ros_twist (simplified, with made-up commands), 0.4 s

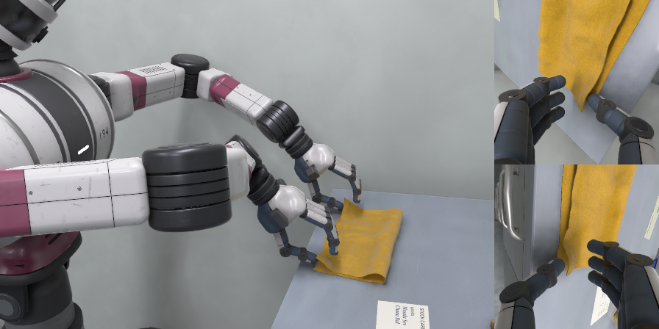R 532 153 39, 62 9 -78, 77 11 63, 29, tips 0 -24 145, 23 22 147, 0 23 147, -23 22 147. L 579 378 39, 63 0 -77, -77 0 -63, 29, tips 0 24 145, 23 -22 146, 0 -23 147, -23 -22 146. Camera 582 -704 540, -19 91 -36, 98 18 -6

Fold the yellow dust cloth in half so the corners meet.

right_twist: {linear: {x: -0.108, y: 0.001, z: 0.112}, angular: {x: 0.00, y: 0.00, z: 0.00}}
right_gripper: {position: 0.030}
right_thumb: {thumb_x: 0.000, thumb_y: 0.000, thumb_z: 0.000}
right_index: {index_x: 0.000, index_y: 0.000, index_z: 0.000}
right_middle: {middle_x: 0.000, middle_y: 0.000, middle_z: 0.000}
right_ring: {ring_x: 0.000, ring_y: 0.000, ring_z: 0.000}
left_twist: {linear: {x: -0.109, y: 0.009, z: 0.111}, angular: {x: 0.00, y: 0.00, z: 0.00}}
left_gripper: {position: 0.030}
left_thumb: {thumb_x: 0.000, thumb_y: 0.000, thumb_z: 0.000}
left_index: {index_x: 0.000, index_y: 0.000, index_z: 0.000}
left_middle: {middle_x: 0.000, middle_y: 0.000, middle_z: 0.000}
left_ring: {ring_x: 0.000, ring_y: 0.000, ring_z: 0.000}
